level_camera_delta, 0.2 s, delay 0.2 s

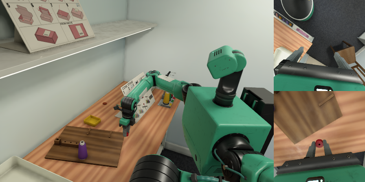R -4 762 977, -1 100 -1, 44 1 90, 27. L 44 454 194, 0 100 0, 8 0 -100, 110. Base. Camera 881, 4 43 90, 100 -8 0

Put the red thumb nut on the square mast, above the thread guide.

R542473591501480500473 L500500500 B500500500
